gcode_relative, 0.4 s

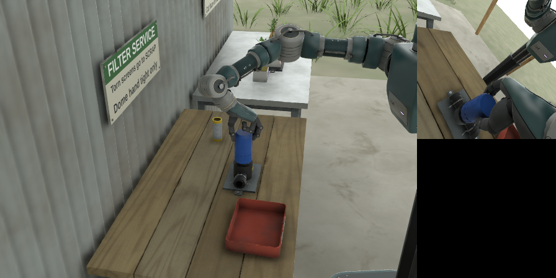R 555 -88 164, 0 1 -100, -98 -18 0, 49, tips 16 14 125, 24 78 125, 6 78 125, -9 40 58, -21 40 52. Camera 699 1223 898, -2 -87 -49, -100 3 -2

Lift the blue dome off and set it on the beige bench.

G91 G1 X0.0 Y-1.3 Z-0.3 A-0.1 B-0.1 C48.7 S34.0
M100 (thumb) -1.0 -2.2 1.0
M100 (index) 1.0 1.9 0.0
M100 (middle) 0.0 2.0 0.1
M100 (ring) -0.9 0.7 -0.7
M100 (little) -0.4 1.2 -1.0
